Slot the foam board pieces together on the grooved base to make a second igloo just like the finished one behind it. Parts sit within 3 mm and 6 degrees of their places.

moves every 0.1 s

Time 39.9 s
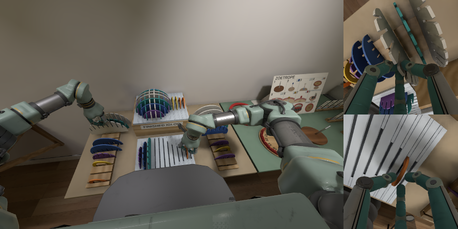C550 R525656319495600503599505513018t500482646i515509647m485509646e596583317 L401638351500600500489500599000t500509645i505494644m495494644e378571285

R510461499500489499500 L506436492500508500500
R516462500500482499500 L512431484500515500500
R523467500500476499500 L521435473499523499500
R529473500499472499500 L529444463499528499500
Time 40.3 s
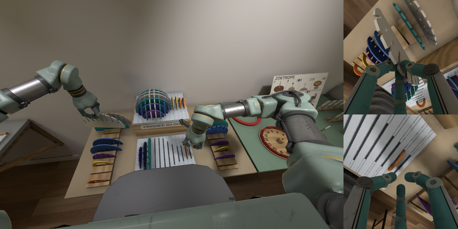C550 R530644320496600502594504533018t500482646i515509647m485509646e601573317 L405617346501600500507500600000t500509645i505495644m495494644e375559282

R534480500499471499500 L536458455499530499500
R536485500499470499500 L541471450499531500500
R537490501500470499500 L545483447499532500500
R538492501500470499500 L549491447499532499500e499501499
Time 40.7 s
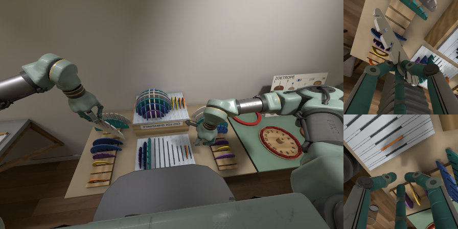C550 R542639320496600500578503563018t500482646i515509647m485509646e610564312 L419607330500600500542500591000t500509645i505495644m495494644e371553278

R539495501500470499500 L551496448499532499500
R539496501500470499500 L554498450499532499500
R539499500500470498500 L557500455499532499500
R539499500501471498500 L561500461499532499500
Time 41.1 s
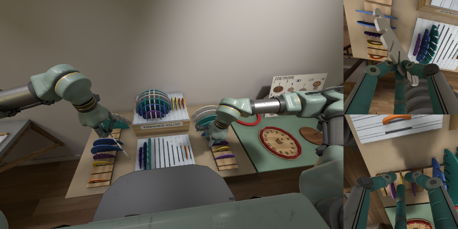C549 R555640321498600499551502586018t500482646i515509647m485509646e620560304 L436608314501600499572500569000t500509645i505495644m495494644e373554281

R539500501501470499500 L565499471499531499500
R538502501501470499500 L568499481499531499500
R538505501501470499500 L569499494499531499500
R536510500500471499500 L568500505499531500500
